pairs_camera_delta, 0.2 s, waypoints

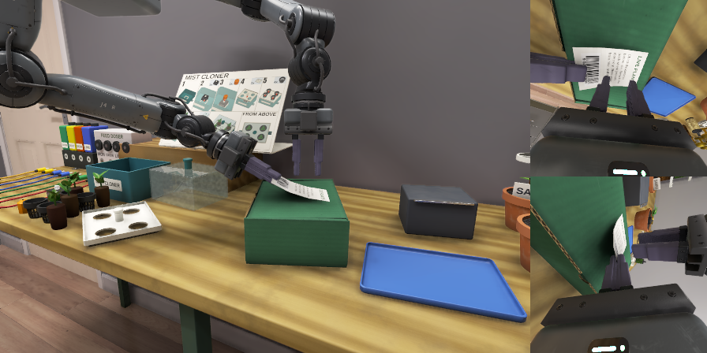R 18 2 676, 84 50 -20, 45 -85 -26, 0. L 87 -14 658, -1 100 8, 99 2 -11, 32. Base. Camera 294, -2 -97 -24

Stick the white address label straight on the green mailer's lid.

R: position x=-2 y=+13 z=+4 rotation rx=+0.0 ry=-0.2 rz=+0.0 grip=-1 | L: position x=+0 y=+29 z=+2 rotation rx=-0.1 ry=+0.0 rz=-0.2 | base forward=+0 left=+0 turn_left=+0.0
